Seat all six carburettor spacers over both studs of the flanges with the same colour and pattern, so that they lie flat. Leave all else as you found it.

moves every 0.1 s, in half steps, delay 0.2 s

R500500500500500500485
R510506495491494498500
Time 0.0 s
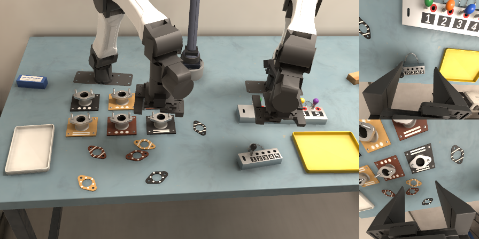C543 R492670439501600501600499501075 L568670435499600500600501499075

R528518489479486497500
R547528482464478493500
R565536479452470491500
R583532474442466485500
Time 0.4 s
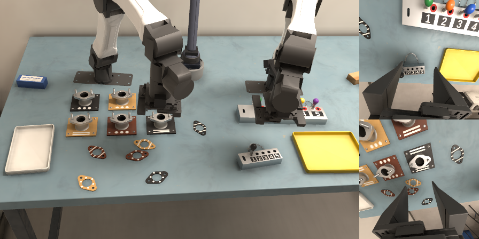C543 R493671439501600500600499501060 L568670435499600500600501499075

R595524463436466479500
R602518458433470474500
R609512459432472471500
R610508470434472470500
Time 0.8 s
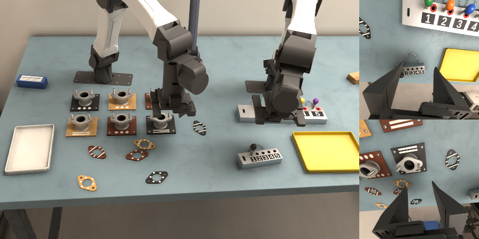C543 R502678440505598483599498517060 L568670435499600500600501499075

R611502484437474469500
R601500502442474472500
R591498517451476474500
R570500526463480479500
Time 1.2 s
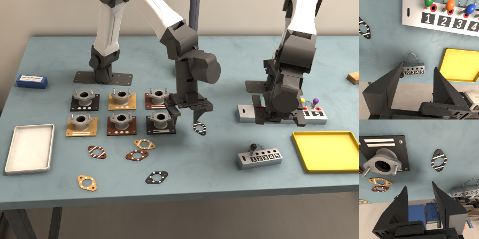C543 R514682439517591463595494530060 L568670435499600500600501499075

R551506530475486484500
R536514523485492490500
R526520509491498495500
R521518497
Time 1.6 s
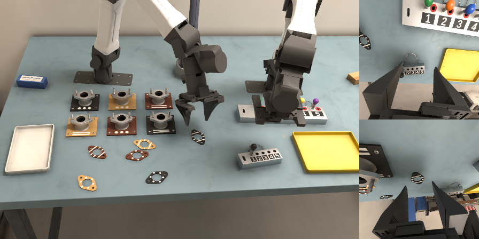C543 R523685445528584454591492541060 L568670435499600500600501499075

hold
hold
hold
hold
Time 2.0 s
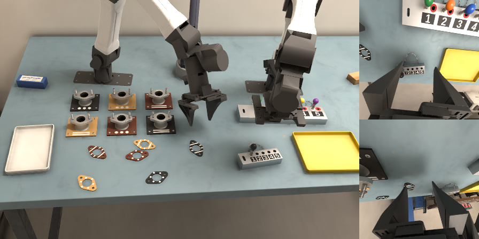C543 R525686446530583453590491542060 L568670435499600500600501499075

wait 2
R497506466500498503500
R491502437503496505500
R487498405502494504500
R488490382
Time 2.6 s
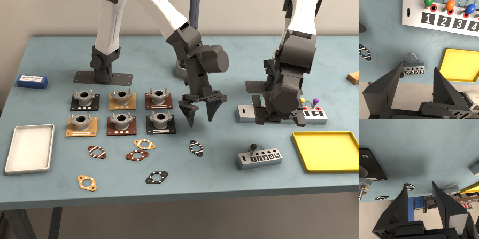C543 R525686445530583452590491542060 L568670435499600500600501499075

R486492388502496501500
R487500410503496503500
R490514444
R494524474509496505500
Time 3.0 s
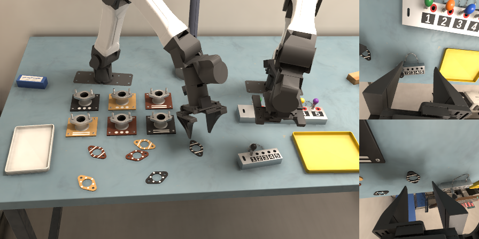C543 R523685429529582451591492540060 L568670435499600500600501499075

R497524492
hold
hold
hold
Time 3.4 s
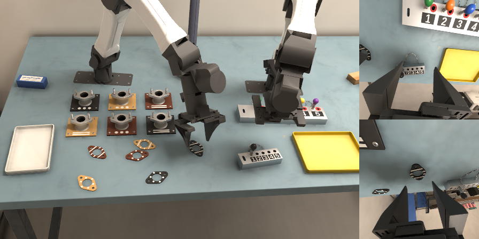C543 R522687424529583452591492541060 L568670435499600500600501499075

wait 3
R508516497502496504500
R512524495502494507500
R515532495
R512534495503496508500
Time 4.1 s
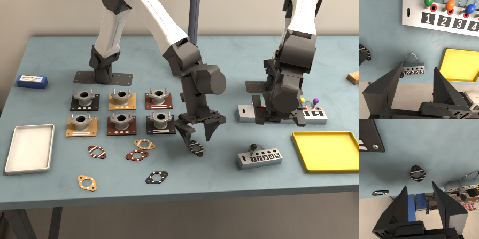C543 R522687424529584453591492541060 L568670435499600500600501499075

R510532495
R510526495503496505500
R511522496503498505500
R510522498503498505486
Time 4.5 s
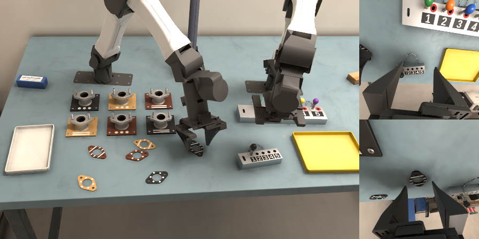C543 R523691424527585455591494542060 L568670435499600500600501499075

R506524500503498505500
R500524506505498507500
R502524507
R502524507505496507489
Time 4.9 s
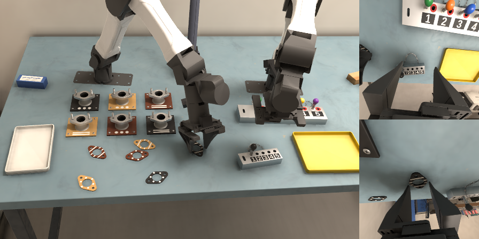C543 R523693424526586455591495542046 L568670435499600500600501499075

hold
R502524507
hold
hold
hold
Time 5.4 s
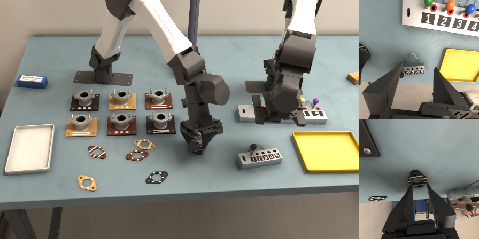C543 R523693424525586455591495542035 L568670435499600500600501499075

R502524507505498504514
hold
R511524512506496500500
hold
R515500510502498494500
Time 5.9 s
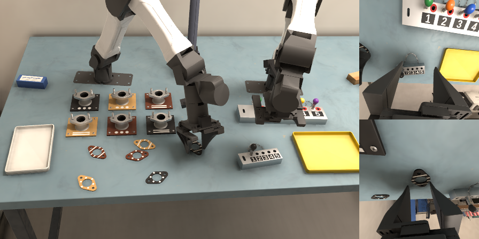C543 R522693423523586455591497541049 L568670435499600500600501499075

R517456504493500484500
R516432503488502480500
R511428509
R508436506490504481511
R511464499493504486500
R513494498
R508514499
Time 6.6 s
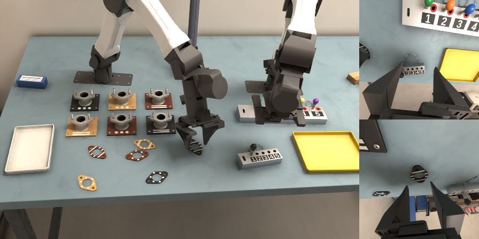C543 R522687424526584452591494541060 L568670435499600500600501499075

R507518501
hold
hold
hold
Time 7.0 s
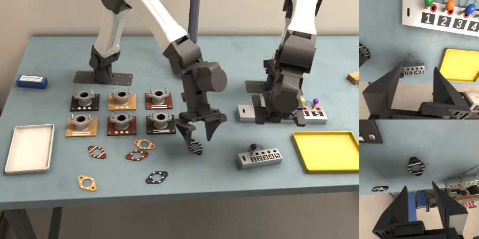C543 R523684423529582450591492540060 L568670435499600500600501499075

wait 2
R497512519504494501500
R495508530505488504500
R499520528506488505500
R506532521508488506500
R511536515508490506500
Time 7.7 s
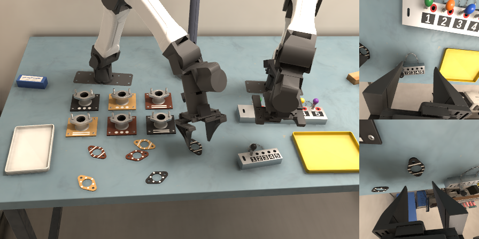C543 R523685423529582450591492540060 L568670435499600500600501499075

R509544508509494508500
R509548505
R510544503509496508500
R511534502506496505500
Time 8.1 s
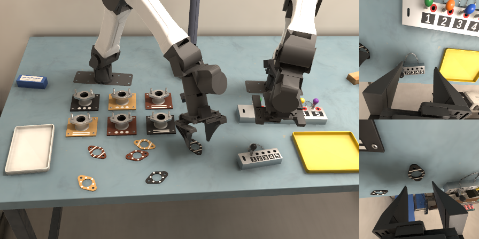C543 R523688425528584453590493543060 L568670435499600500600501499075

R513522500505496504486
R510520501505496504500
R506522505506496505500
R505522507506496505490
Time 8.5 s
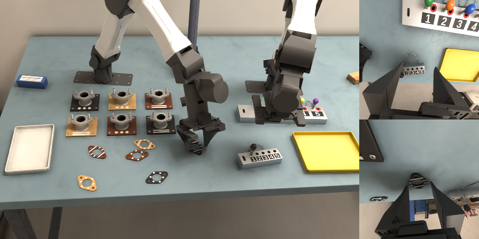C543 R523693425526586456590495543046 L568670435499600500600501499075

hold
hold
hold
R502522507505496504514
hold
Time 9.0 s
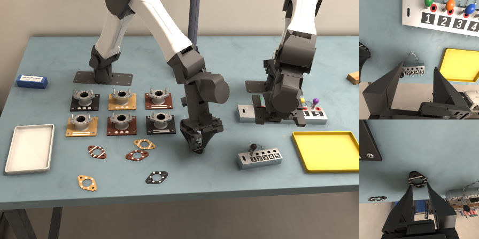C543 R523693425526586456590495543036 L568670435499600500600501499075

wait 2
R499498502500498500500
R495456493492498491500
R492432491486500485500
R488426495487502484500
R491436498487502484510
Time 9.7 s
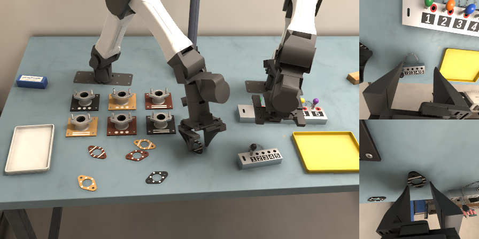C543 R523693425526586456590495543050 L568670435499600500600501499075

R502462491492504488500
R506492490498504493500
R505512494
hold
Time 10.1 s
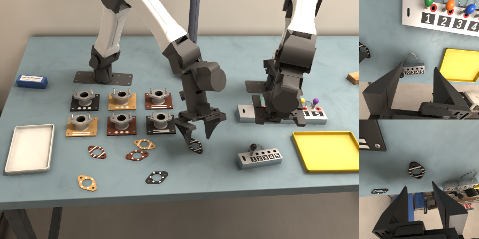C543 R522684425530582452590492543060 L568670435499600500600501499075

hold
hold
hold
hold
hold
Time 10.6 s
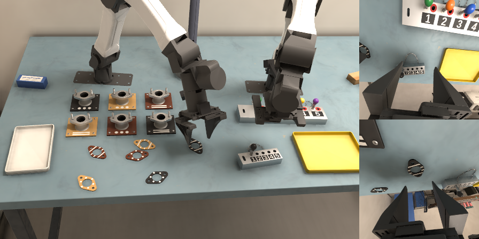C543 R522685425530582452590492542060 L568670435499600500600501499075

R499506504500490500500
R497504513497478503500
R502516510499476504500
R506532505500478506500
R510540501503484505500
R513546498503490505500
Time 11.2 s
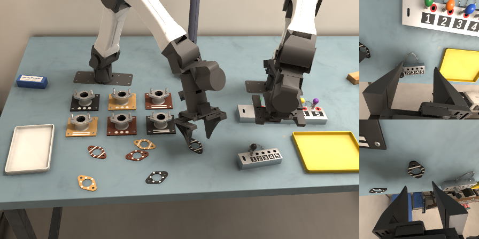C543 R522686425532583453588493547060 L568670435499600500600501499075

R510550498506494505500
R510546498506496505500
R511534496505496504500
R512524495503496503486
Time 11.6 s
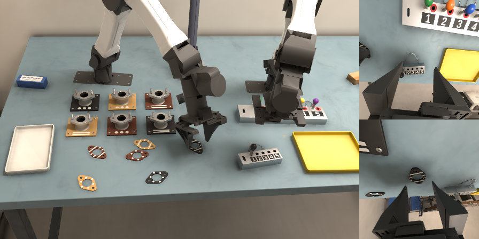C543 R522690426531584456586495550060 L568670435499600500600501499075

R511520496503496503500
R508522497503496503480
R506522500
hold
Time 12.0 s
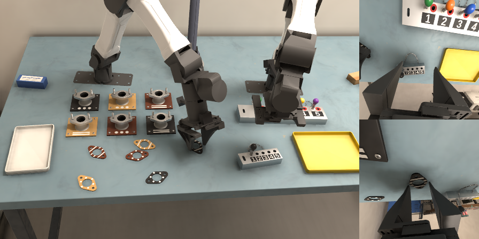C543 R523693426530585457586495550039 L568670435499600500600501499075

hold
R491490508500486503490
R477466515497474503490
R462456526496460507490
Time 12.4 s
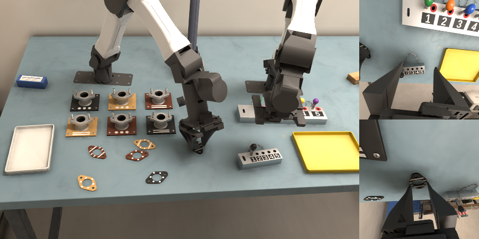C543 R523693426530585457586495550038 L568670435499600500600501499075

R449452541498448511500
R440446549495440512500
R440446549495434512500
R440454551495430512500
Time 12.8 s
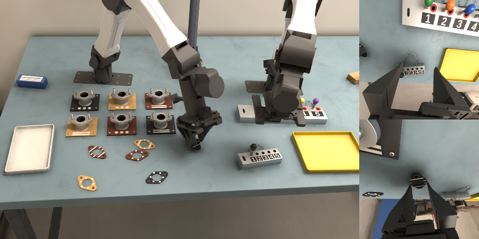C543 R520689428533585460579498561037 L568670435499600500600501499075

R440460554495428512500
R442462553492428509500
R445462553492430506500
R446462551490432505500
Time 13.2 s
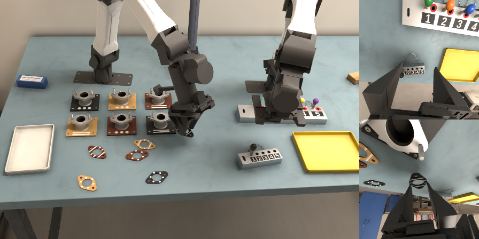C543 R513682433539585466561503579037 L568670435499600500600501499075

R450464549487436502500
R453464549487436502500
R454468550486438501500
R457470550484438500500
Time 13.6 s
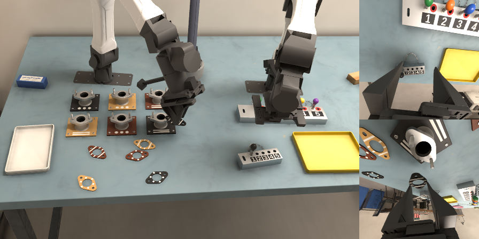C543 R507677438546584472539509592037 L568670435499600500600501499075

R460472550484438497500
R460476550484440497500
R464478545483442496500
R473478535477450493500
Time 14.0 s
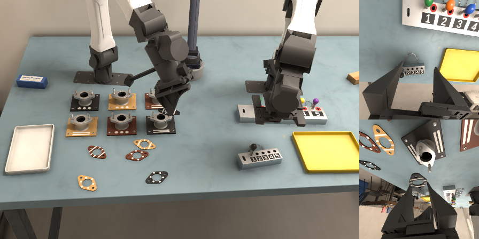C543 R502672443553582477517516597037 L568670435499600500600501499075

R482482524475458489500
R483508523484468494500
R483534520496476502500
R490546515502482504500
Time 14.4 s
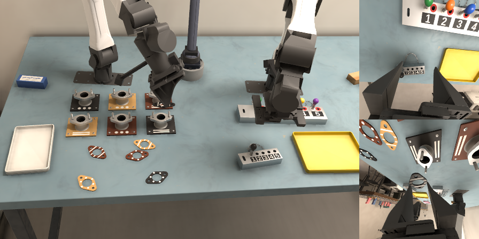C543 R499669446558579481500524597037 L568670435499600500600501499075

R495544512505488507500
R502534507
hold
hold
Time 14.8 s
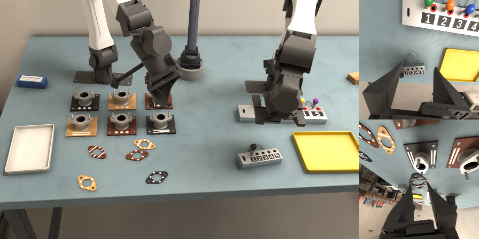C543 R496673449558580485491525596037 L568670435499600500600501499075

R504512501
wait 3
R510514501503494503500
R517516499503492505500
R518518497505492507500
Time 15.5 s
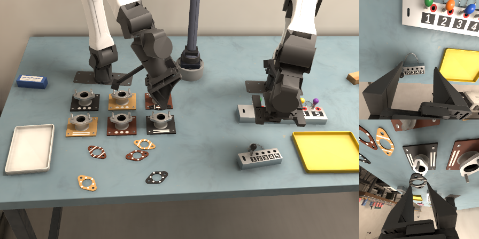C543 R497674449558580486490524596037 L568670435499600500600501499075

R518516497
R516506493502496504500
R512502492
R511502491500498503500
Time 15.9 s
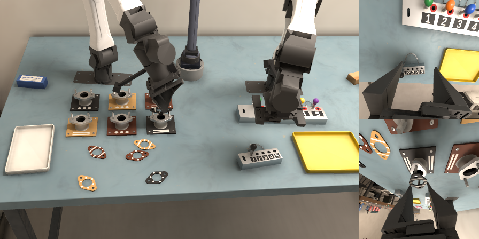C543 R497678450555583490487520597037 L568670435499600500600501499075

R509506492
R509504492500498503500
hold
hold
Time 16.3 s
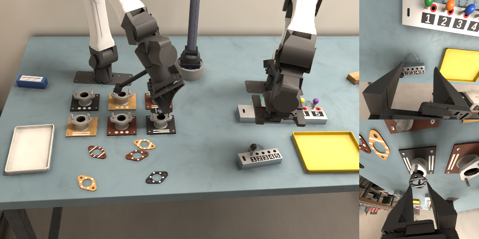C543 R498678450554583491487519597037 L568670435499600500600501499075

R503502481497502503500
R499500470495504503500
R499498465492506503500
R498498462
R500500469502502501500
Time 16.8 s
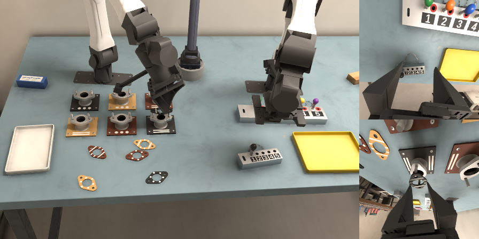C543 R498679450554584491487519597037 L568670435499600500600501499075

R501506477514500502500
R502510486526498501500
R502518491533496499500
R500534500528496501500
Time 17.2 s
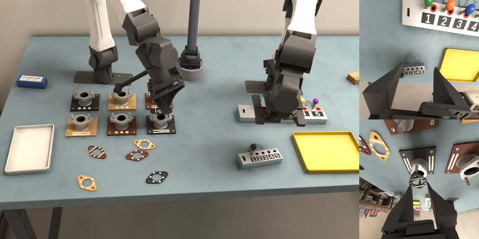C543 R497679449553585493488516598037 L568670435499600500600501499075

R499546504521496500500
R494546510514498502500
R490544512510498503500
R490540512509500505500
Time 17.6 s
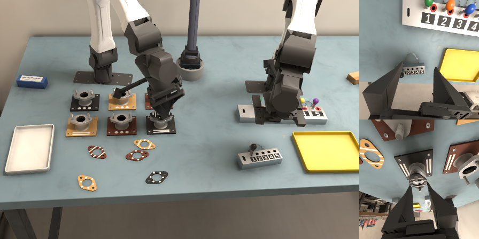C543 R497683449552585505487502599037 L568670435499600500600501499075

hold
hold
R488532511506500505514
hold
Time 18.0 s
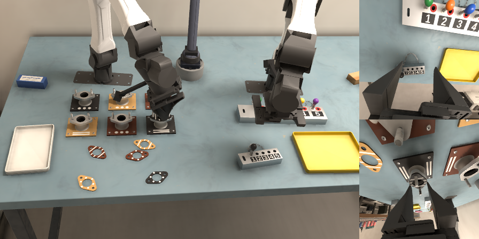C543 R497684449553585506487500599037 L568670435499600500600501499075

hold
R495516503
R497506500
R501470493497498497500
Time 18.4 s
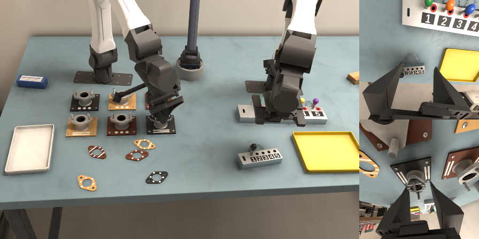C543 R496687450551586508487498599051 L568670435499600500600501499075

R505432485491496495500
R500414482493486496500
R491404474494476500509
R482410453489466501500
R470434437487456502500
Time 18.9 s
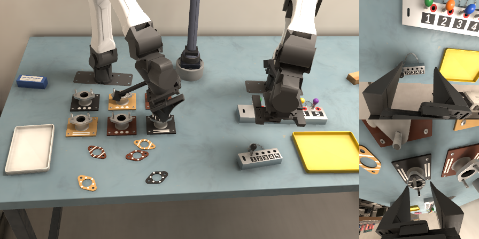C543 R497683449551585508486499599055 L568670435499600500600501499075

R460472429489448504500
R454508421490442505500
R454534418492440503500
R455544420493442499500
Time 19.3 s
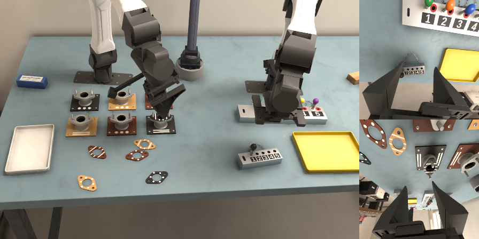C543 R494672439551586507473509596060 L568670435499600500600501499075

R458548420493446496500
R458550422495452493500
R460548429497462492500
R464544440498470493500
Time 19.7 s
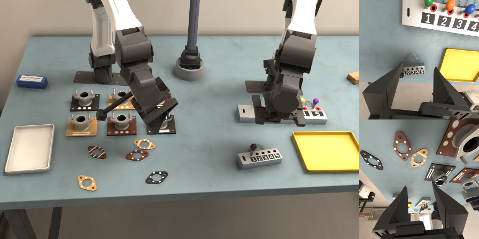C543 R488678427547587514454510588060 L568670435499600500600501499075

R472538455502478494500
R480532467504486495500
R490526481
R498522490505494497500
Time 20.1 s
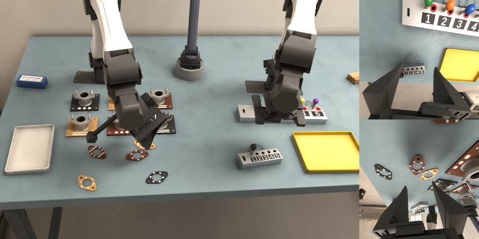C543 R482684419546587519444511582060 L568670435499600500600501499075

hold
hold
hold
R503502497
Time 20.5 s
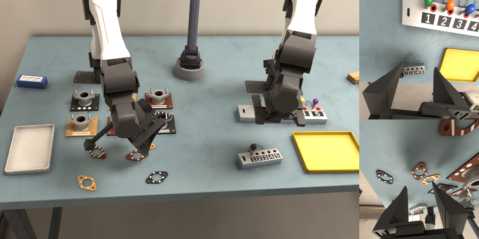C543 R481687417545587521442511581060 L568670435499600500600501499075

R503502497
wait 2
R496526507510500501500
R488546514515500505500
R489552507
R491548498
R492540494
